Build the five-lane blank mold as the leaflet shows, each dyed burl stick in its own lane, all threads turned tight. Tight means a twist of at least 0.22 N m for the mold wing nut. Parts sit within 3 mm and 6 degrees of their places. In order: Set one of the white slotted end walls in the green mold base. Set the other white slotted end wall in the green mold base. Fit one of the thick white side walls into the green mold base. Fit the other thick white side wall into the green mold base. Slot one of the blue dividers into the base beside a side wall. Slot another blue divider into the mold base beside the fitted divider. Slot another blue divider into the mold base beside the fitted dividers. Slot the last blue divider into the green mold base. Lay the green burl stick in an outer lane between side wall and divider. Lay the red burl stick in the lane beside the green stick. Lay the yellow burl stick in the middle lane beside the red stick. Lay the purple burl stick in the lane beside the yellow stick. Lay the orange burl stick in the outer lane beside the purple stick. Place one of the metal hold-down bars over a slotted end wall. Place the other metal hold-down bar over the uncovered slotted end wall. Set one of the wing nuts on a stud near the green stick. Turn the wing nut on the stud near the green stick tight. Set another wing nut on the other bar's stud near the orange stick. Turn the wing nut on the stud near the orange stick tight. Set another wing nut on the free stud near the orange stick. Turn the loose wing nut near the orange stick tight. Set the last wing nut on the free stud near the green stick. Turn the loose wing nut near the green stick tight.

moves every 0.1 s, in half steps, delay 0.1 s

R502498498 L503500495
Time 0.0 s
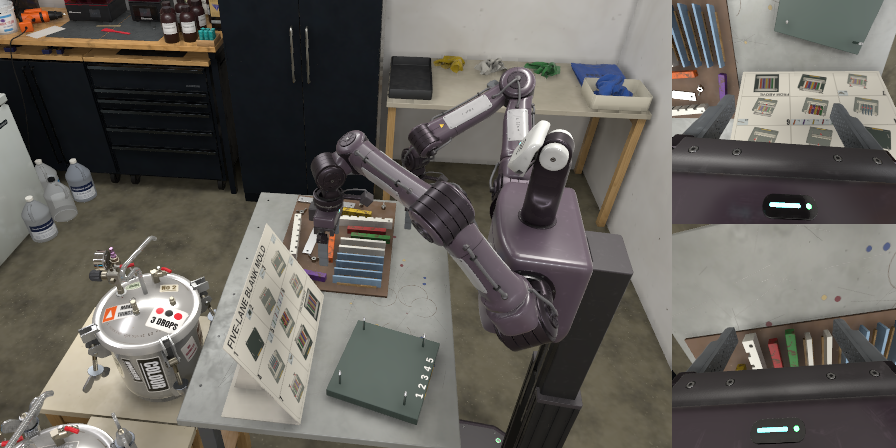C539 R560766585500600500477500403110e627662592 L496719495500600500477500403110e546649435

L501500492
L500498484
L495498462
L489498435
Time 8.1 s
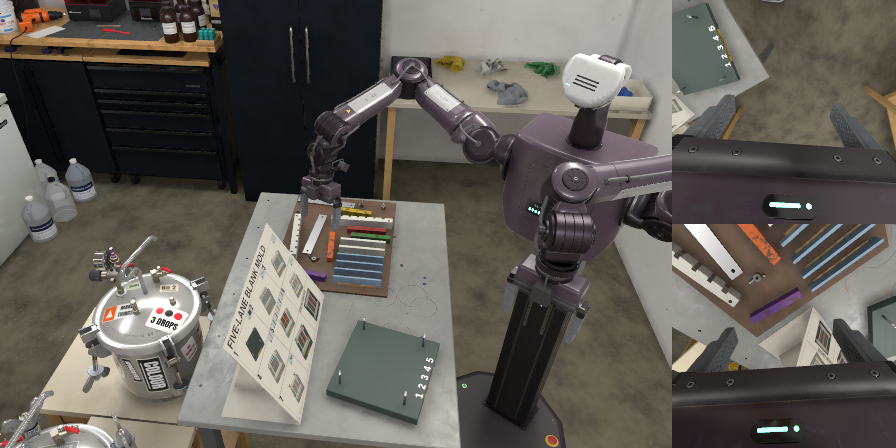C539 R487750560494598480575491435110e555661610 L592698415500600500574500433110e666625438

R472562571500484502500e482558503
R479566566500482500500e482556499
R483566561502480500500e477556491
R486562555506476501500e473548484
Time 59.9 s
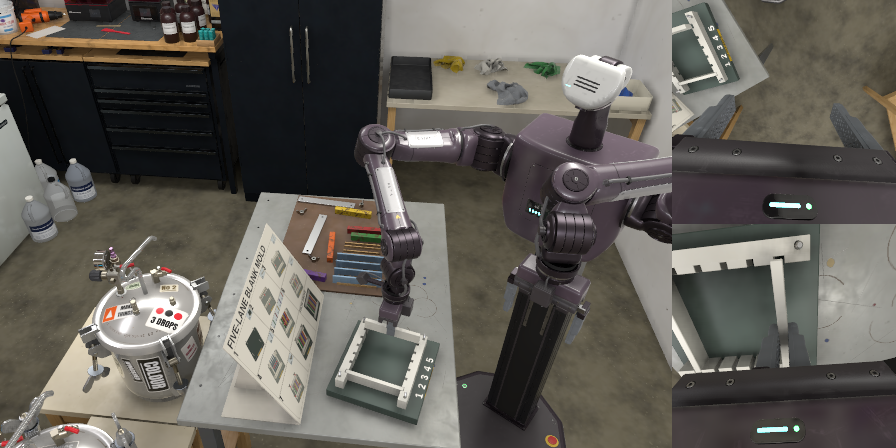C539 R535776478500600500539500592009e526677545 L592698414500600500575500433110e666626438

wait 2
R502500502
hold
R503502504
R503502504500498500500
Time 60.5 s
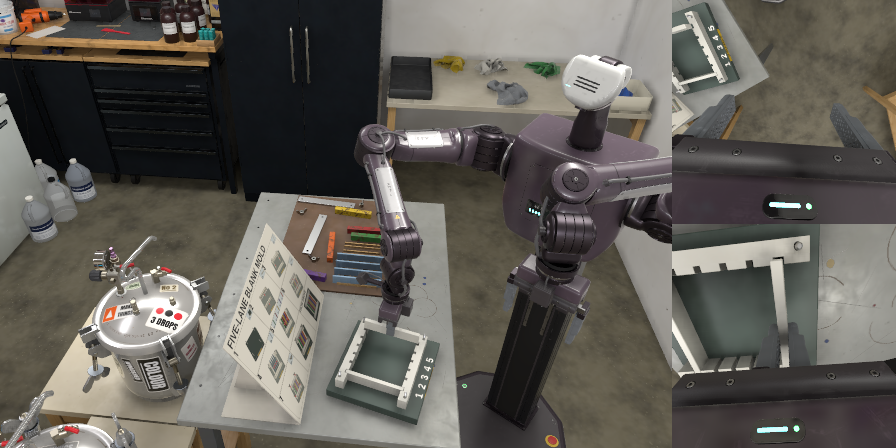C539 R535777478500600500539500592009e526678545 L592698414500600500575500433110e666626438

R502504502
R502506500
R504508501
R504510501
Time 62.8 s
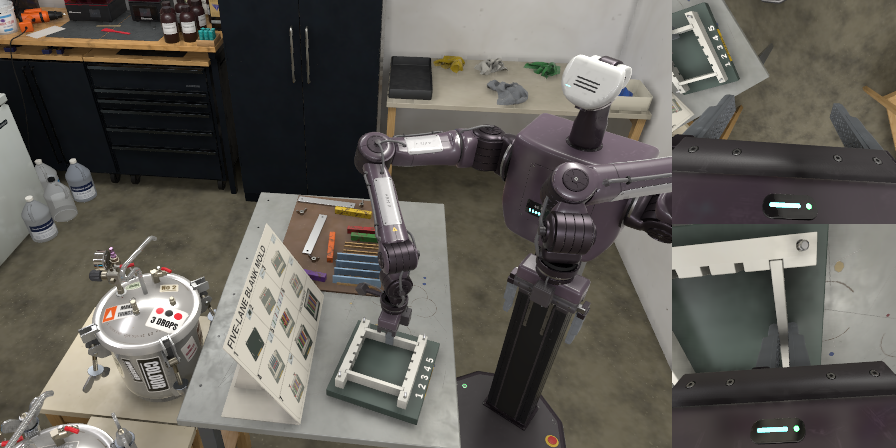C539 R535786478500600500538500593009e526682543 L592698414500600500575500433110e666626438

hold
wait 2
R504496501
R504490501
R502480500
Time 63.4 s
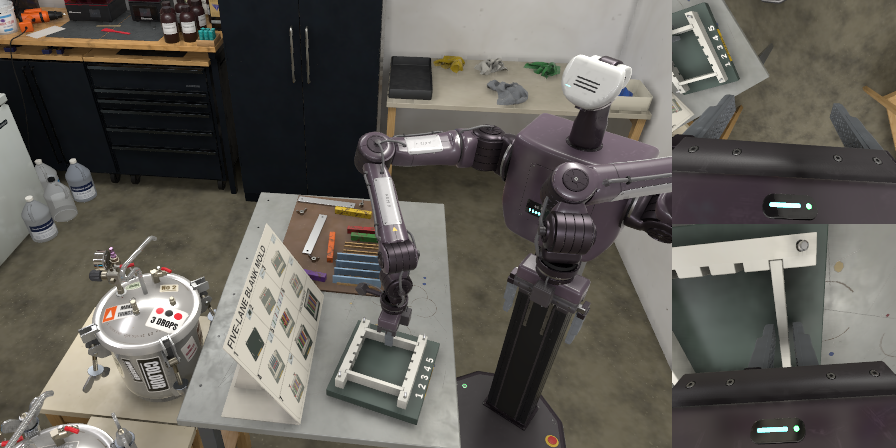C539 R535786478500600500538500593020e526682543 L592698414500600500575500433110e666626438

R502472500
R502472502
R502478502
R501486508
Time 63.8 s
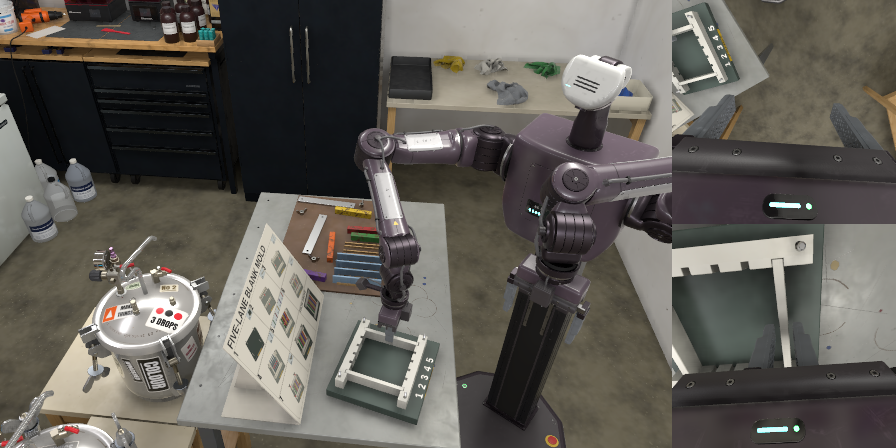C539 R535781478500600500538500593020e526680545 L592698414500600500575500433110e666626438

R497494521500498500500e499492510
R488498544500494502500
R478498572500492502500
R469500604500490500500
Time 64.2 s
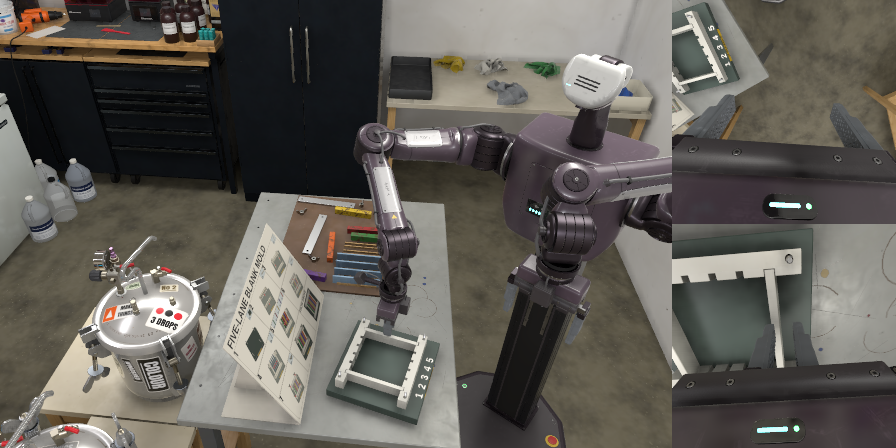C539 R533779483499600500536500593020e526678550 L592698414500600500575500433110e666625437

R460498629500486500500
R456498642500486500500
R456498644500486500500
R460500631500486500500
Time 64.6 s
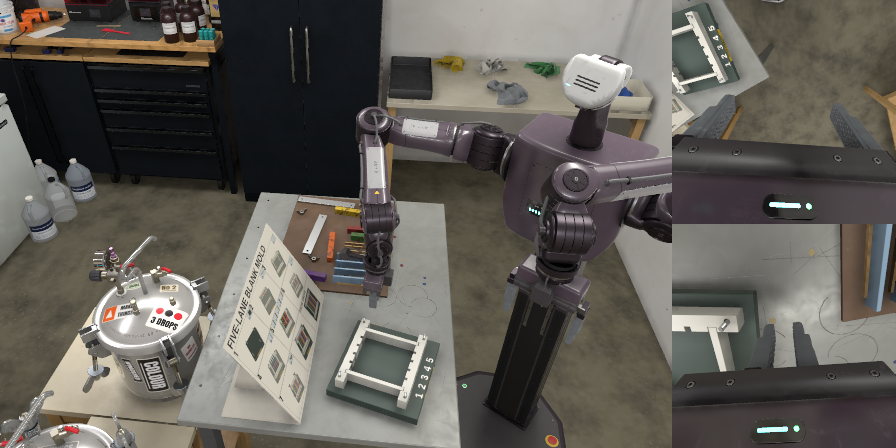C539 R524779510499600500527500596020e529680578 L592697415500600500575500433110e666625437

R469500610502488500500
R477500580502490500500
R485500549
R492502525502496502500
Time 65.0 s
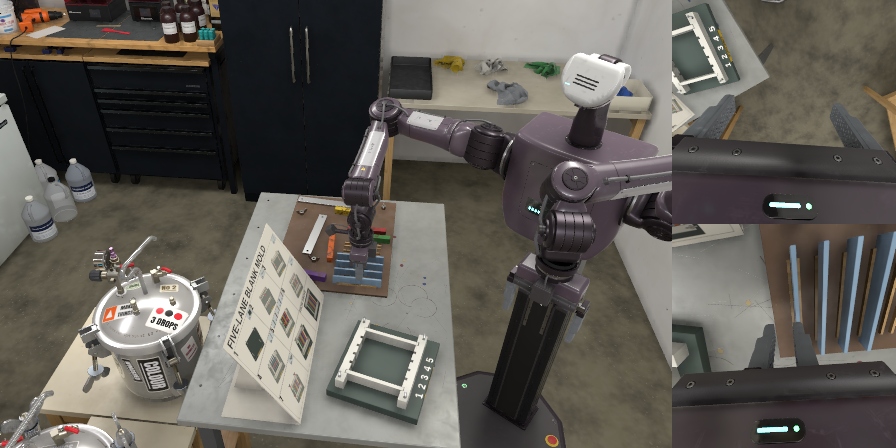C539 R517779534500600500518500598020e540686600 L592697415500600500575500433110e666626437

R497500510
R501498504
hold
R504498501
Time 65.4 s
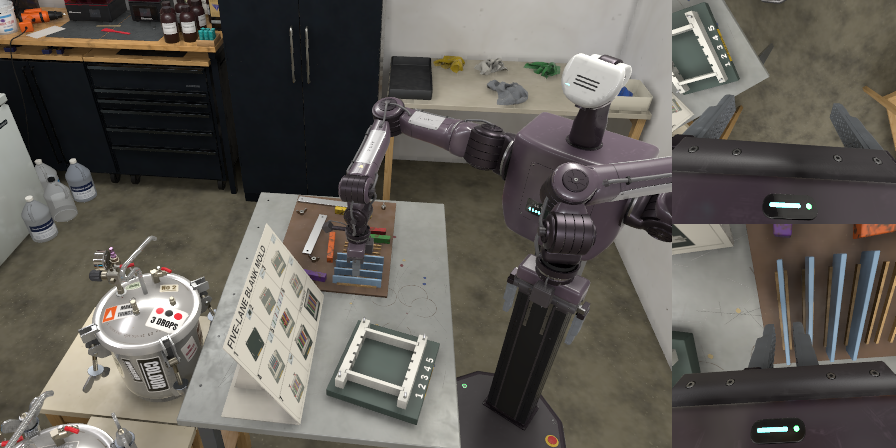C539 R515780538500600501516500599020e542687602 L592698414500600500575500433110e666626437

hold
hold
R504502499
R504508499
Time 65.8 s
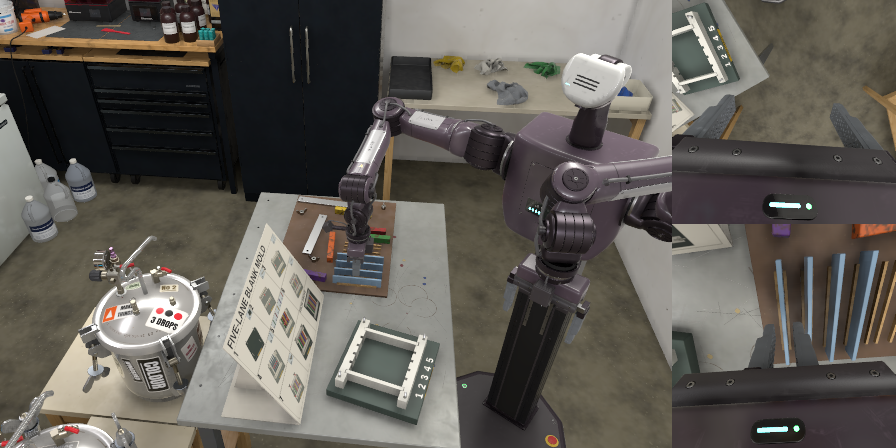C539 R515780538499600501516500599020e542687602 L592697415500600500575500433110e666626437

R504520501
R506532501498502500500
R506536501
R504534501500500500500
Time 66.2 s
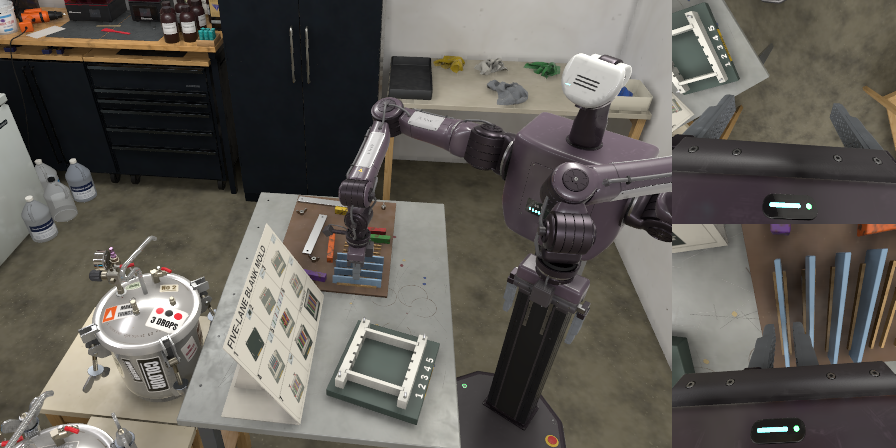C539 R516785538500600500517500599020e542687601 L592698414500600500575500433110e666626437

R502524500
R504512499
R504502499
hold
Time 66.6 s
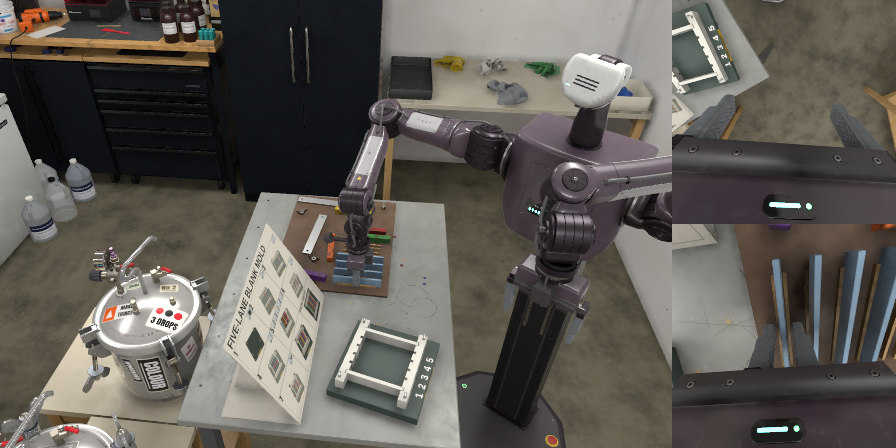C539 R516791538500600500517500599020e540687599 L592698414500600500575500433110e666626437

R502498502500500500480
hold
hold
hold
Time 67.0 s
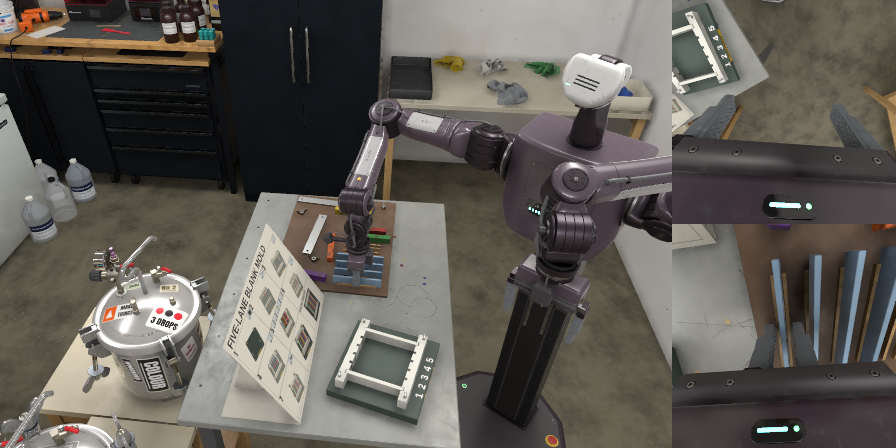C539 R516791538500600500517500599020e540687599 L592697415500600500575500433110e666626437

hold
hold
hold
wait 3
R504492499
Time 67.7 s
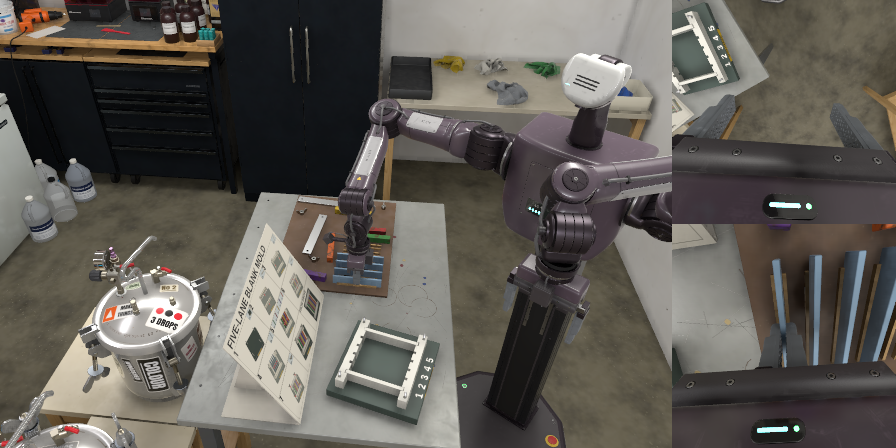C539 R516791538500600500517500599005e540687599 L592698415500600500575500433110e666626437

R504482499
R504468501
R504458501
R502462500
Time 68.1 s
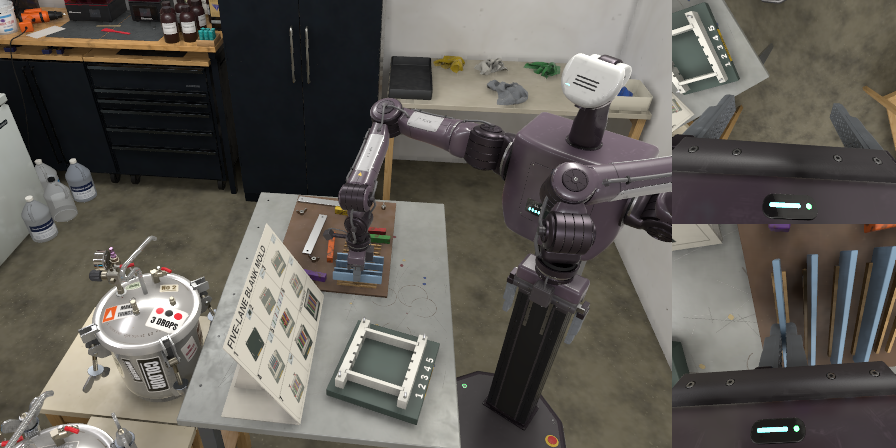C539 R516786538500600500517500599005e541687600 L592698414500600500575500433110e666626437

R504470497
R505476491
R505476481500502500500
R506472457500504500500
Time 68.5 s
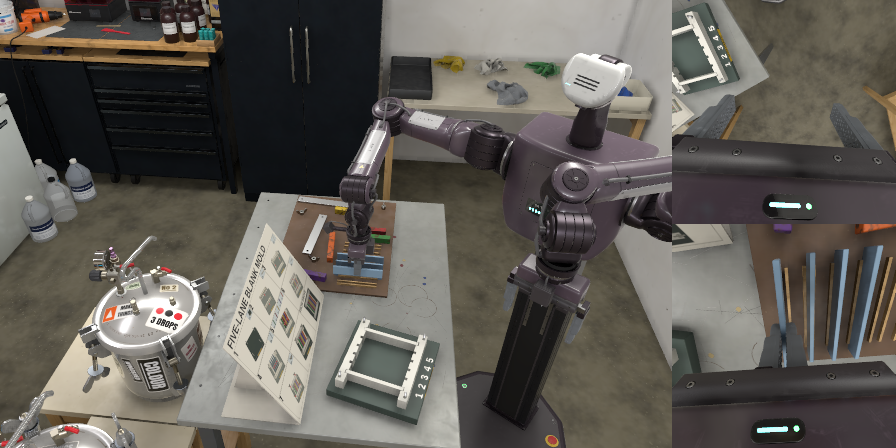C539 R516780537500600500517500599005e542687602 L592697415500600500575500433110e666626437

R510468430500506500500
R513466397500508500500
R516470372500510500500
R517480356500510500500
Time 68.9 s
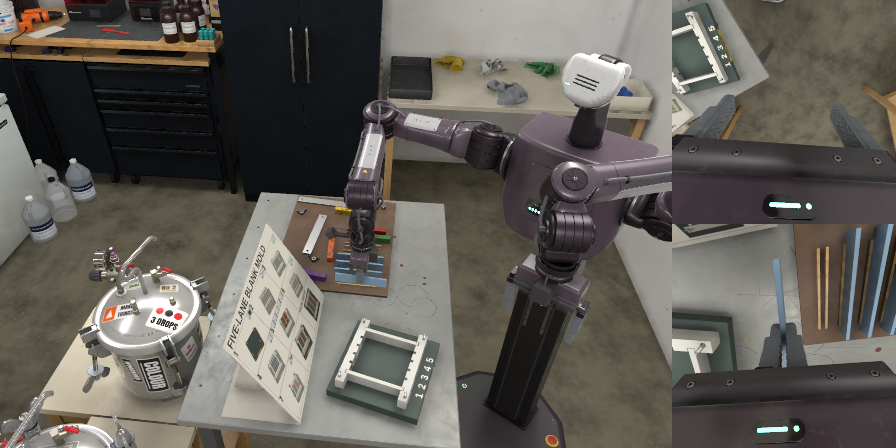C539 R518773518500600500522500598005e534683590 L592697415500600500575500433110e666626437

R519490350500510500500
R520496347498510500500e481474341
R521498349498510500500e499476340
R517500356498510500500
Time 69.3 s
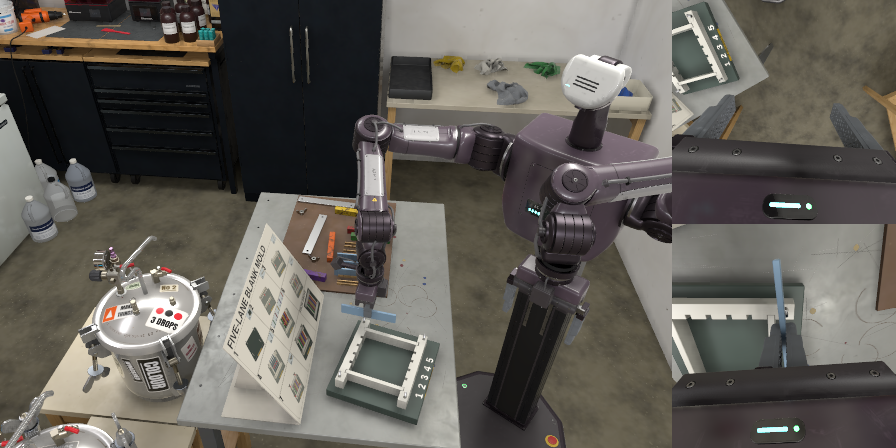C539 R521772485500600500530499595005e526678558 L592698414500600500575500433110e666626437

R519510368498510500500
R516518391498508502500
R512520417500506502500
R507514450
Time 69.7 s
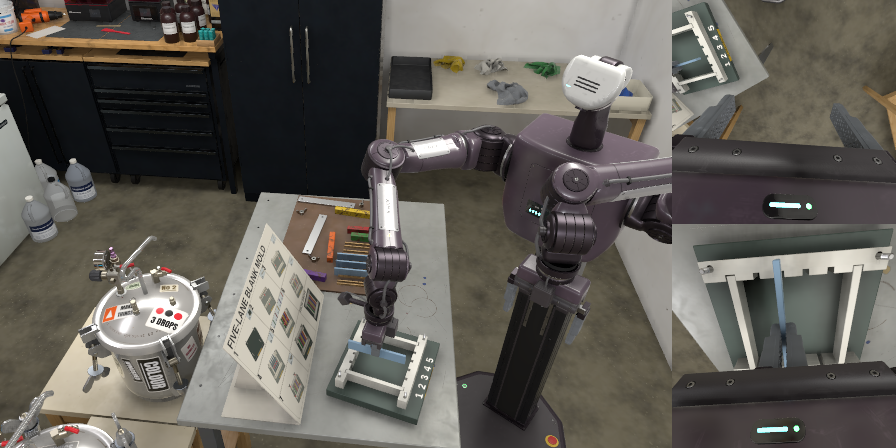C539 R524775457500600500537500593005e530679529 L592698414500600500575500433110e666626438

R505506477498502500500
R503500493
R502498502
hold
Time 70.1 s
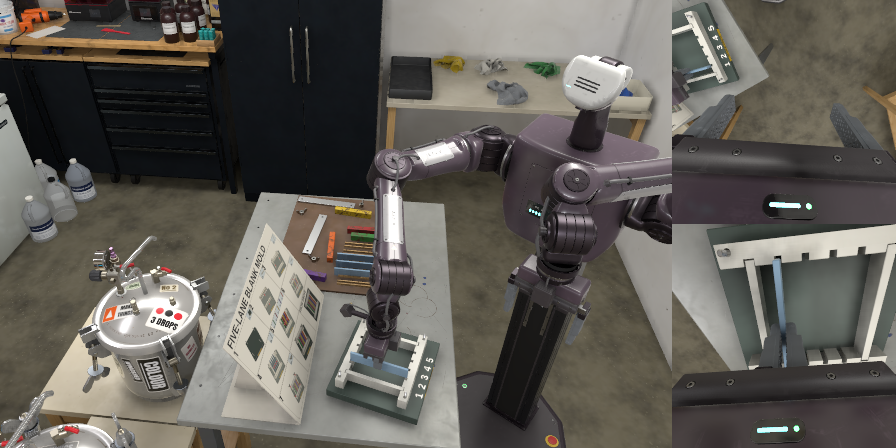C539 R524776451500600500538500592005e533681521 L592698414500600500575500433110e667626438

hold
hold
hold
hold
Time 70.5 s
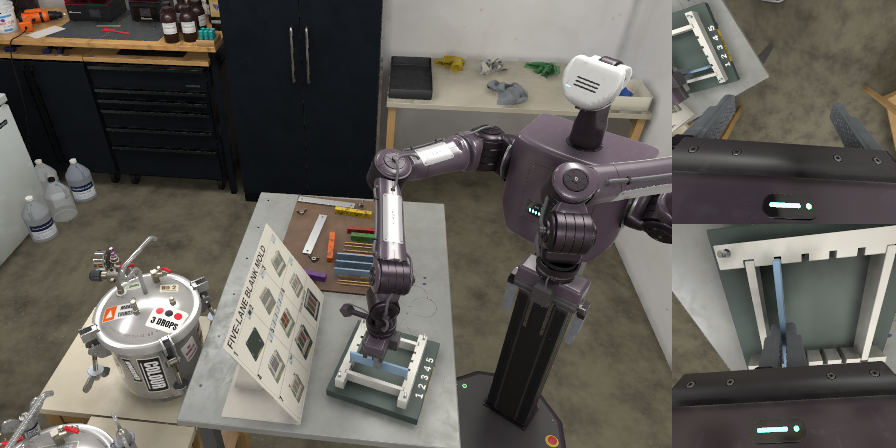C539 R524776452500600500538500592005e533681521 L592698414500600500575500433110e666626438

R501498504
hold
hold
hold
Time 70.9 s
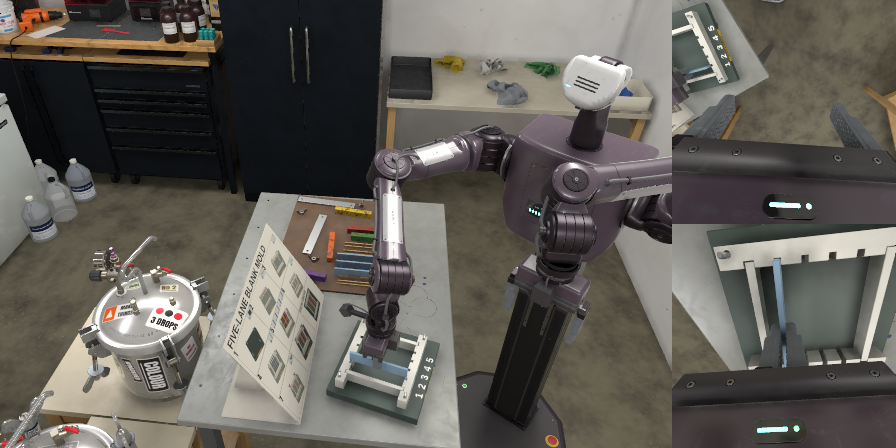C539 R524776452500600500538500592005e533681521 L592698414500600500575500433110e666626438

hold
R504500501
R504502501
R502502502
R502502502
R502504502
